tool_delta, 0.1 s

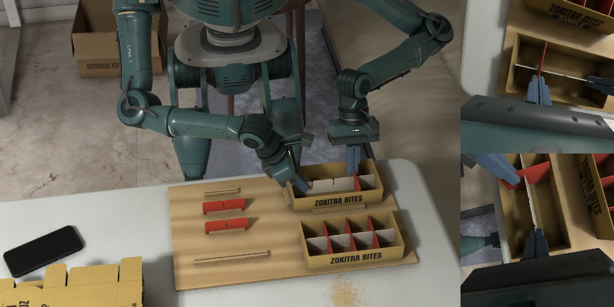R 118 1256 1259, 51 86 6, 11 0 -99, 1. L 235 1246 1296, 2 95 -33, -99 -3 -12, 0. Base. Camera 1301, -3 67 74, 100 4 0

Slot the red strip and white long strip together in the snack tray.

R500500501500500500499 L498500506500500500499 B500500500
